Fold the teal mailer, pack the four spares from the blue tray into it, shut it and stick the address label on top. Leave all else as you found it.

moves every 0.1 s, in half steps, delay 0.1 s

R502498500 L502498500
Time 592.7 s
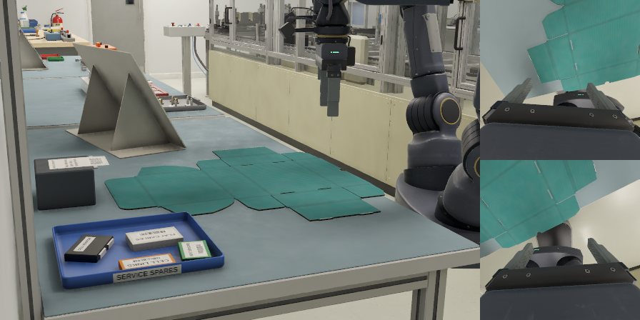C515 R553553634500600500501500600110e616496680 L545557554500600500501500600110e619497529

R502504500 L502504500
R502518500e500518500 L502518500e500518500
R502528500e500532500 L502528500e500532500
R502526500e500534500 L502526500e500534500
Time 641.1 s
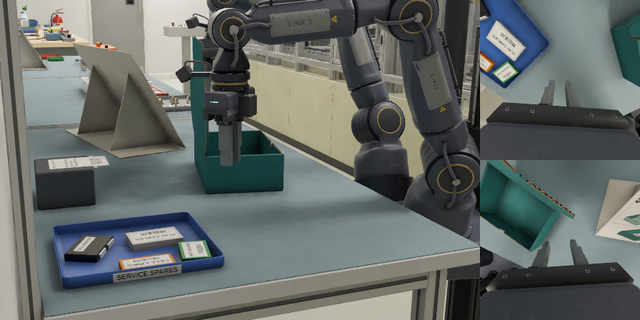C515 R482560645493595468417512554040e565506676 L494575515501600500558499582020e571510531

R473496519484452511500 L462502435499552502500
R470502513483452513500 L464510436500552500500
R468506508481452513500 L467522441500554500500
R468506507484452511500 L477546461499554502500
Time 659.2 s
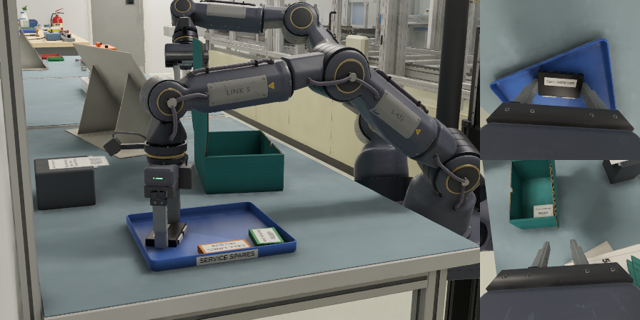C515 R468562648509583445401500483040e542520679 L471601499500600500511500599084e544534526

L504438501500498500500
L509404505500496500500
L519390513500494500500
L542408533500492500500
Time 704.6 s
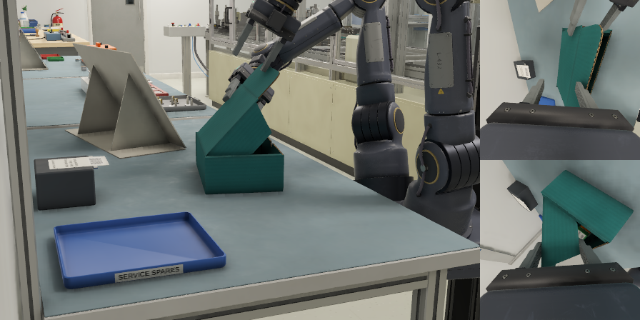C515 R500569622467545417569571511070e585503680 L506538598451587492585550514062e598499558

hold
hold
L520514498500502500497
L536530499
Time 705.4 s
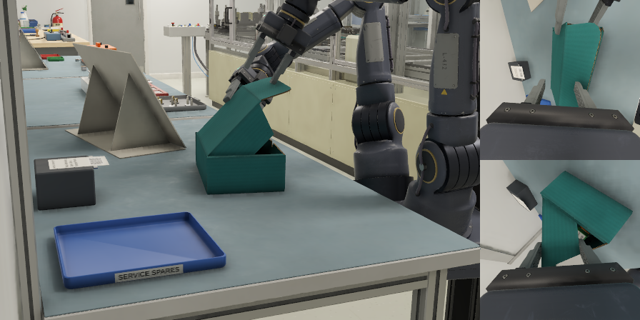C515 R500570622467544417569572511070e585503680 L512548598450586493585550513058e602498553

L501550496
L493546496
L485542495
L481536494500502500490e490502518
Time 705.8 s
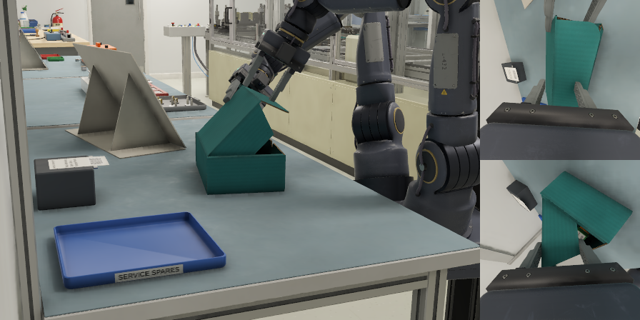C515 R500570622468545417569571511070e585502680 L509558598451587493586550513059e601498554

L479532493
L481528494500500500480
L477522494
R506498500503498499516 L479518493
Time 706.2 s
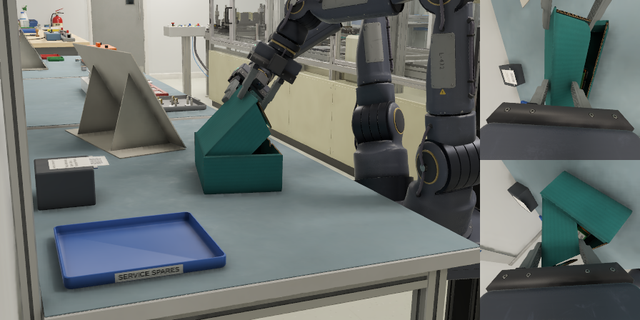C515 R499570622466545417570571510070e585503680 L505561597450586493586550512040e598499557

L485518493
hold
hold
R503498499500498500500
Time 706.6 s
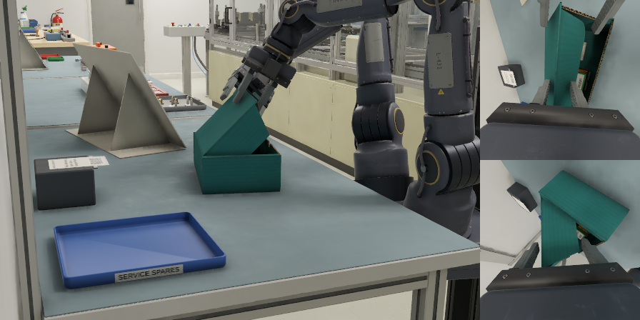C515 R500569622467546417570571511086e586503680 L504563597450587493586550512040e597499558

hold
R502498501
R508490515
R516478535
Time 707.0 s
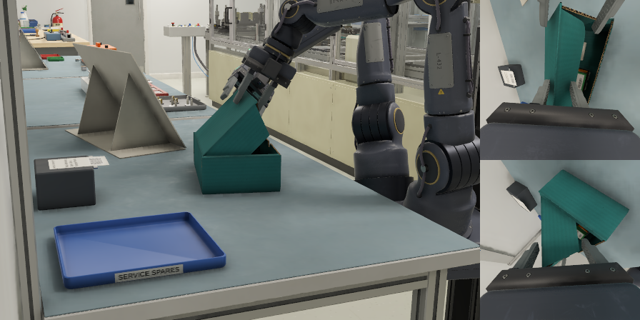C515 R500569624468545417570571512086e587503682 L504563597450587493586550512040e597499558

R524462554 L507510498499498504500
R524452562501500498460 L515520501497498510500
R500462544506502489460 L521530500498500514500
R473476519511504478460 L523534501499500515500
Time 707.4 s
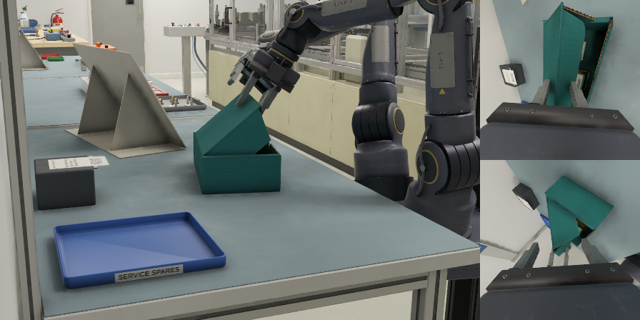C515 R503560636469548418572568512080e595507692 L506567597445583492582556512040e600499558

R460486500515504473460 L521536501499500515500
R457488496516504471460 L519538500497500516500
R462494488513504473460 L515532499498500514500
R466502476513504473460 L511526499
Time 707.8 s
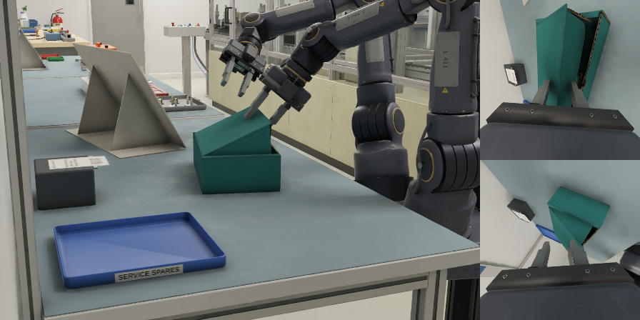C515 R494558635478562425585549516026e583502677 L510575598435576491575565511040e604498559

R475510467512504475500e447492430 L507512498501500490500
R483514463512504475500 L505502497503498472503
R486514460513504473500 L507496498506500462500
R485516462513504473500 L510496501507500460526
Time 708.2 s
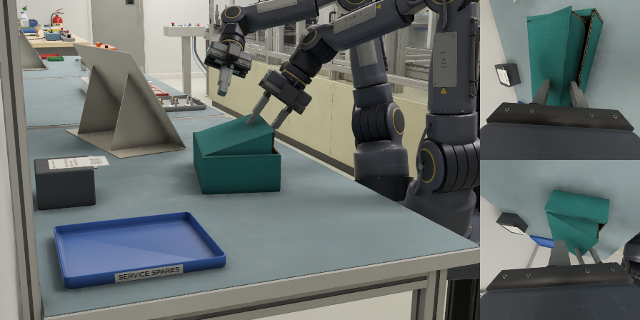C515 R489561628490573432594529517000e571501663 L511576598449586492585552512040e600499558

R485516462515504473500 L516500501505500466500
R487516462514506475500 L524504504504500474540
R492512468512506475500 L528506503502500486528
R495510475512504475500 L527510502502500494500
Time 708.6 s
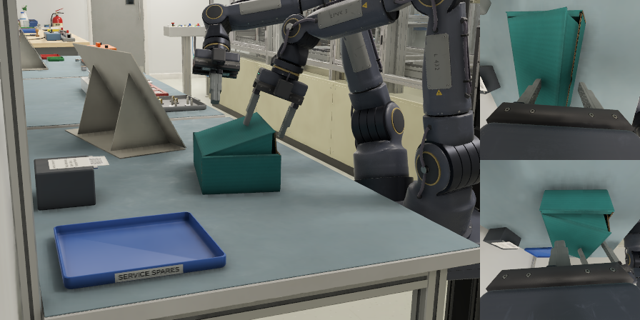C515 R486565620503580441599507515000e561504651 L516577598467594495593534514088e596499557

R498506487507502485500 L516508503
L508504501501500498500
R502498501
hold
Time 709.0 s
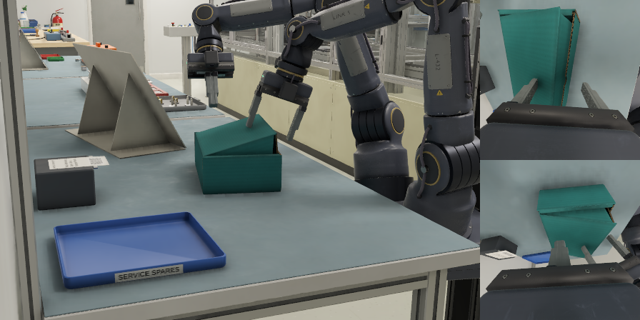C515 R485565618508582443599500514000e558506648 L517578599467594495593533514089e597499557

hold
L506510500499500497503
L510522501499500496500
L512526502502500492500
L510524501503500490500
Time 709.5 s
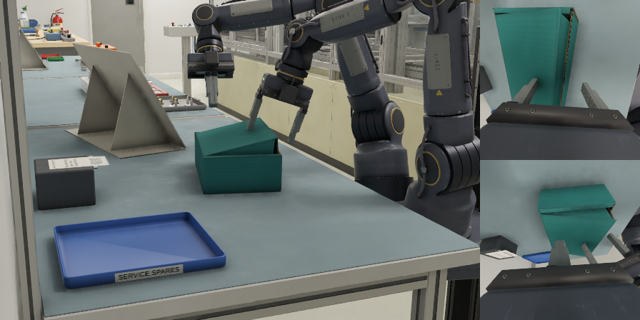C515 R485565618508582443599500514000e558506648 L519581599470595496594530514092e596499558

L506522500501500492500
L504520499500500494500
L503518499e496500513
L503516499
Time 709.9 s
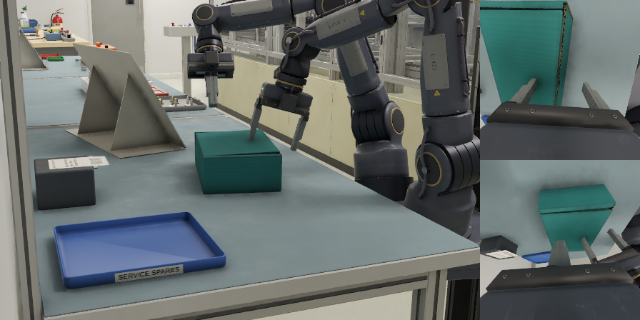C515 R485565618508582443599500514000e558506648 L519586599474597496596526514092e594499560

L503512499
hold
hold
hold
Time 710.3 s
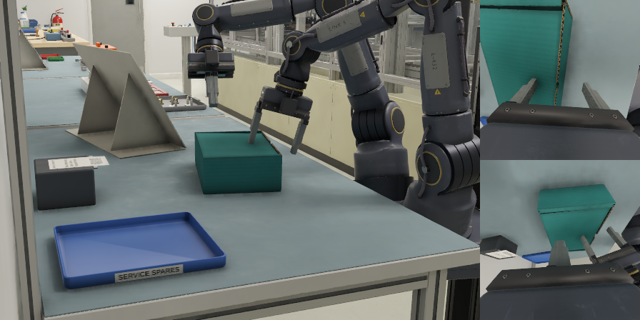C515 R485565618508582443599500514000e558505648 L519587599473596496595527514092e594499560

L501478492
L495448484
L470428476
L445430467500500500460
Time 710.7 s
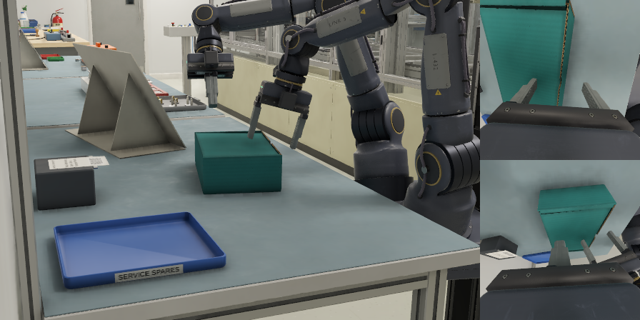C515 R485566618508582443599500514000e558506648 L518579597474597496596526514092e594499557

L418456463499498504460
L399484463498498508460
L392498463496496518500
L390498462493492527460e460514531
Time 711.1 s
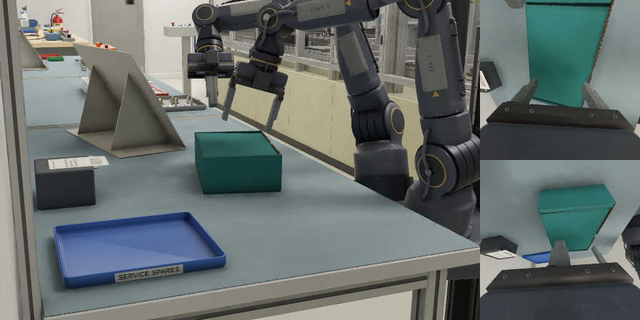C515 R485566618508582443599500514000e558505648 L495572588469595494594532515069e584502560

L392496463492492531460e461516536
L392496465491492533472
L390498464491492533500
L390498464493492534500
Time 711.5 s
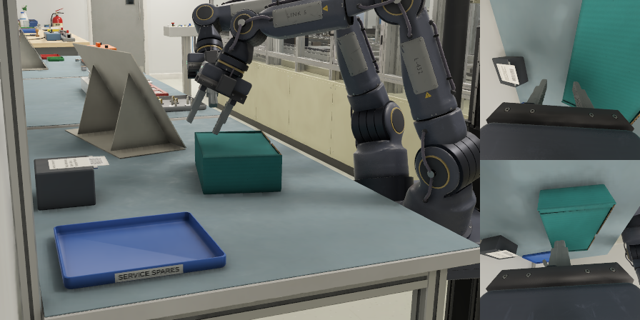C515 R485565618508582443599500514000e558505648 L474571581451586487584550518040e575506567

L392496465494492532500
L391498460492492531500
L403516456492492531500
L417536450494492532500
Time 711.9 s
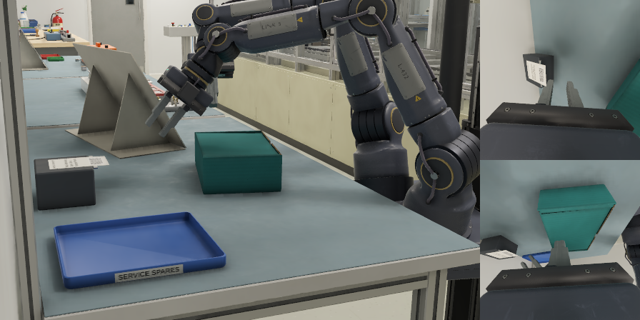C515 R485565618508582443599500514000e558505648 L450572572435573479570569520026e562514573

L445544455495494528500
L470542463494496523500
L488526479497498516500
L498510493499498508500
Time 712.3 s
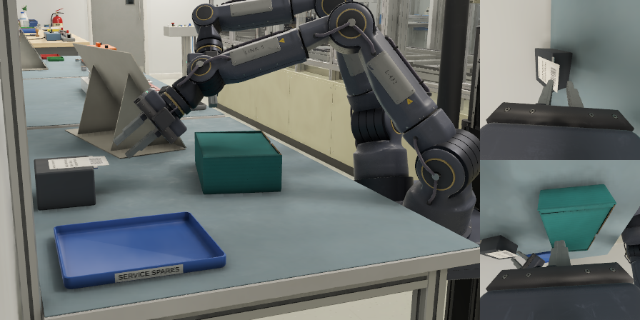C515 R485566618508582443599500514000e558505648 L439581563424559473556581519026e557519579

hold
hold
hold
L482504490500502500500
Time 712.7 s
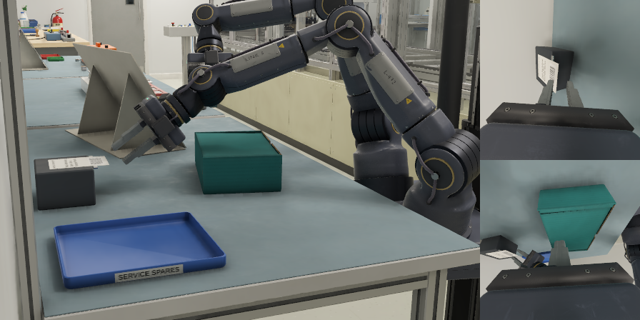C515 R485565618508582443599500514000e558505648 L439582563423557472554582520026e557520581

L464508482
L464508482
L472504489500502500474
L485490495
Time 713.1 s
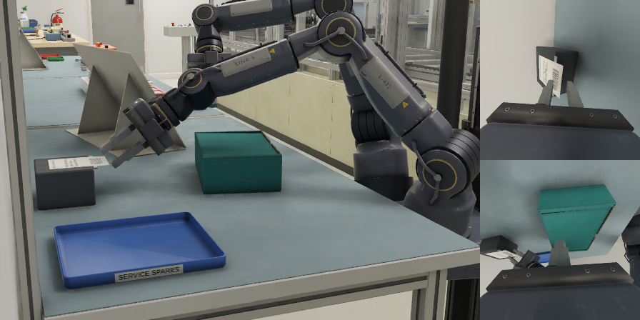C515 R485566618508582443599500514000e558505648 L431584560423558473554582519026e550524576

L497478497
L503482499
hold
L499502497
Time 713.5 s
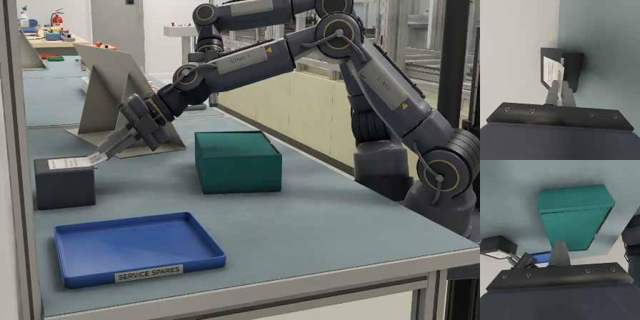C515 R485565618508582443599500514000e558505648 L430580560422557474554582519001e551523574

L503508499
hold
hold
L503496499
L504480499500498494500
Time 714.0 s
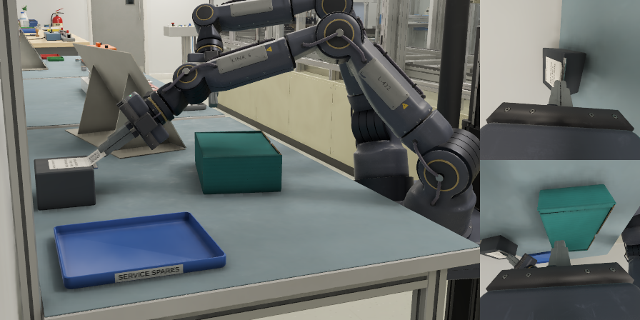C515 R485566618508582443599500514000e558506648 L430580559422557474554582518000e551523574

L514442509502500482500e502488469
L533414521505504466500e502486454
L563430538507508460500e515480467
L591472549508508463500
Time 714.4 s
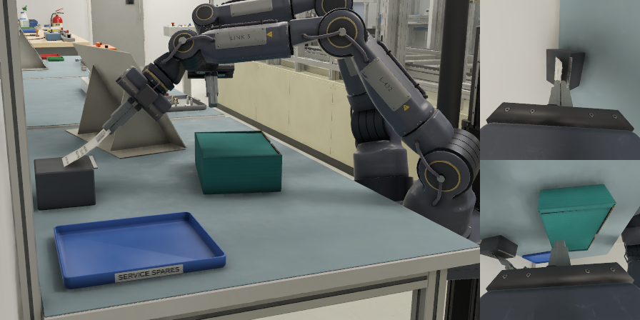C515 R485565618508582443599500514000e558505648 L437566564435573478570568519000e553519567

L604492555506506468500
L608496554504506474500
L608498556504506480500
L610498557504506489500
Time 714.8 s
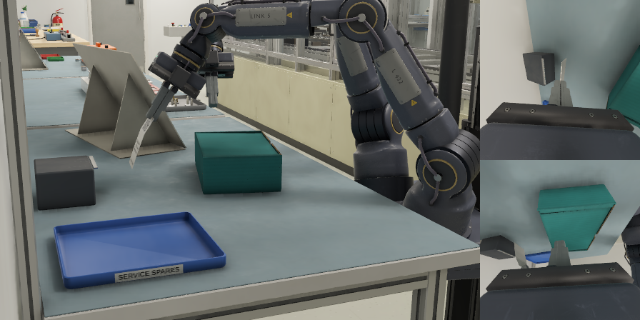C515 R485565618508582443599500515000e558505648 L460565576450585484583553517000e566510566

L607498554503506497500
L608498554503506505500
L607498554501504515500
L608498554499504523500
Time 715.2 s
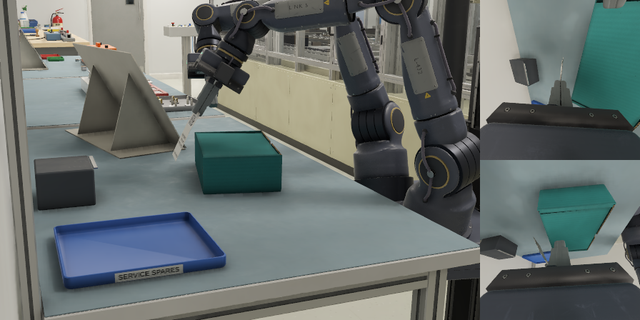C515 R485565618508582443599500515000e558506648 L486564590443581488580558514000e586502563

L607498554497506528500e600480489
L605498553496506532500e600488491
L589498544496506537500e585494496
L563498531496506537500
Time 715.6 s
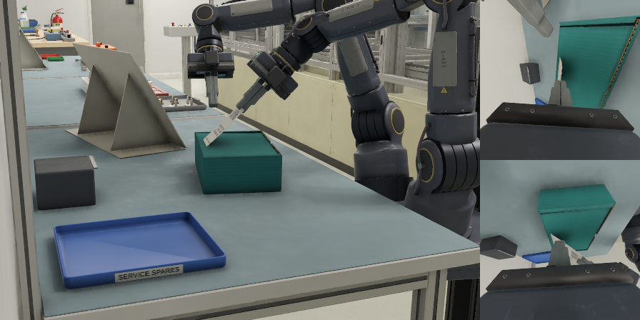C515 R485565618508582443599500515000e558506648 L505564599426566489565575510000e607499561

L536500518497504522500
L515500507499502508500
L504500501
hold
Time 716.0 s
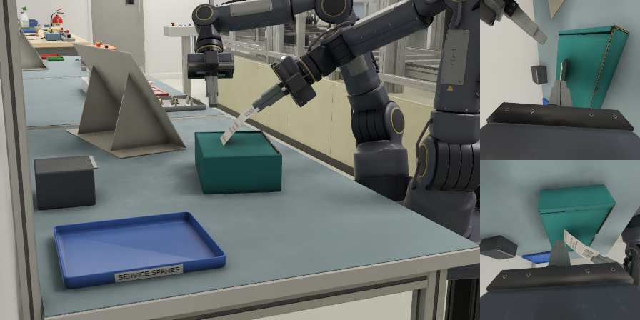C515 R485566618508582443599500514000e558506648 L509564602419558490557582507000e612499562

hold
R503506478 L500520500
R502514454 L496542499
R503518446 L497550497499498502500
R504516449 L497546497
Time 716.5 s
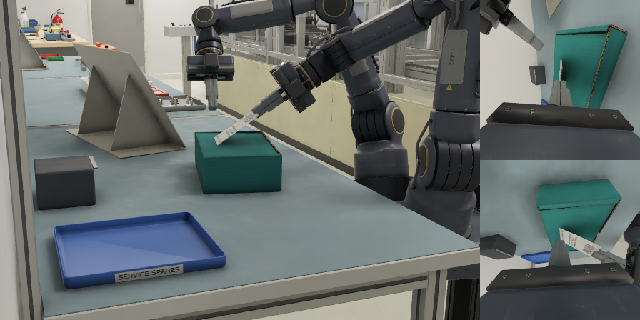C515 R485568612508582443599500515000e557506645 L508570602419558489557582508000e611499568

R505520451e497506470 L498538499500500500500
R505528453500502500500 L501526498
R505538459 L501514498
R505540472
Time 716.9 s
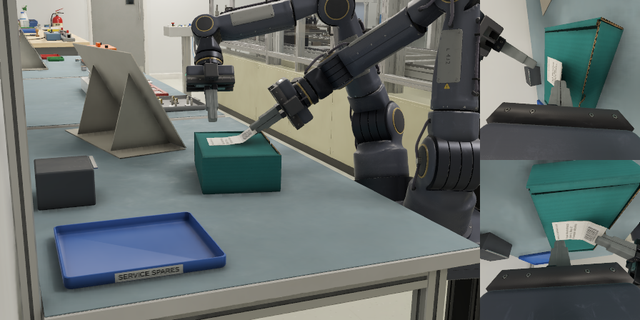C515 R486574601508582443599500514000e557507639 L508578602419557489557582508000e611501574

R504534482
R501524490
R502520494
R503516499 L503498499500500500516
